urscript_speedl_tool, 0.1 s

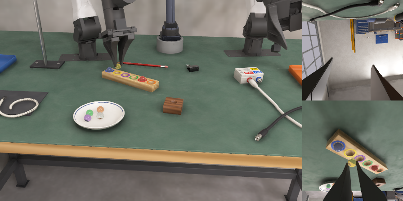R -96 341 829, 16 92 -36, 92 0 40, 15. L 401 258 779, 8 19 -98, 96 -27 3, 75. Camera 395, 0 49 87, 100 -1 0

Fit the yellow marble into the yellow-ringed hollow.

speedl(in_tool([0.000, 0.000, 0.000, 0.00, 0.00, 0.00]), a=5) # right
rq_move(238) # right
speedl(in_tool([0.000, 0.000, 0.000, 0.00, 0.00, 0.00]), a=5) # left
rq_move(0) # left
